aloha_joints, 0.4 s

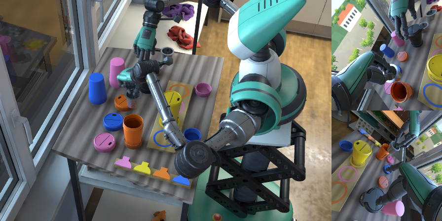R joints 112 45 -87 98 118 -67 -32, 495 -52 201, -1 0 -100, 9 100 0, 96, tips 15 -11 123, 24 100 126, 6 104 125, -10 40 66, -21 39 59. L joints 102 64 -69 116 92 -73 12, 496 161 227, 1 0 -100, -76 66 0, 3, tips 15 -36 124, 24 -55 125, 5 -54 124, -10 -43 56, -22 -42 51. Torso joints 184. Base. Camera 173 1259 1333, 12 -68 -72, -97 -23 5
[1.781, 1.118, -1.200, 2.024, 1.605, -1.273, 0.218, 0.03, 0.015, -0.036, 0.124, 0.024, -0.055, 0.125, 0.005, -0.054, 0.124, -0.010, -0.043, 0.056, -0.022, -0.042, 0.051, 1.951, 0.778, -1.511, 1.718, 2.063, -1.176, -0.559, 1.00, 0.015, -0.011, 0.123, 0.024, 0.100, 0.126, 0.006, 0.104, 0.125, -0.010, 0.040, 0.066, -0.021, 0.039, 0.059, 0.184, 0.000, 0.000, 0.000]

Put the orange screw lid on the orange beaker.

[1.709, 1.314, -1.176, 2.081, 1.677, -1.227, 0.071, 0.00, 0.017, -0.048, 0.120, 0.022, -0.046, 0.122, 0.005, -0.050, 0.122, -0.010, -0.043, 0.055, -0.021, -0.042, 0.051, 1.868, 0.435, -1.521, 1.272, 2.093, -1.220, -0.833, 1.00, 0.015, -0.011, 0.123, 0.023, 0.104, 0.124, 0.006, 0.104, 0.125, -0.010, 0.040, 0.066, -0.022, 0.039, 0.059, 0.184, 0.000, 0.000, 0.000]
